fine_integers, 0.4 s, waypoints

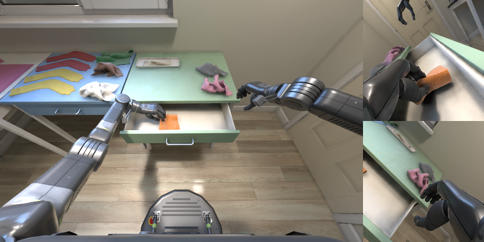R 519 -270 881, 20 6 -98, 94 26 21, 45, tips 15 17 124, 21 77 125, 4 77 125, -12 78 121, -28 80 109. L 565 121 685, 0 -44 -90, 0 90 -44, 5, tips 16 -41 123, 21 -61 126, 4 -61 125, -13 -56 122, -28 -57 109. Base. Head 0 48. Camera 129 -1 1291, 58 0 -82, 0 -100 0
51934,-27011,88141,18260,23926,2541,4469,1455,1715,12420,2149,7665,12548,382,7703,12527,-1227,7761,12141,-2757,7952,10928,56532,12086,68460,-72,30582,-7162,539,1619,-4095,12260,2077,-6138,12559,350,-6130,12533,-1265,-5600,12189,-2771,-5738,10942,0,0,0,0,8368

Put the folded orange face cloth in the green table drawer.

51939,-27023,88136,18259,23928,2544,4495,1463,1693,12421,2146,7678,12548,387,7632,12520,-1250,7748,12144,-2764,7967,10927,56565,12391,68255,-46,30559,-7076,0,1705,-5451,11664,2048,-4966,12131,410,-5626,12300,-1243,-5596,12111,-2773,-5821,10944,-1,2,0,-21,8370
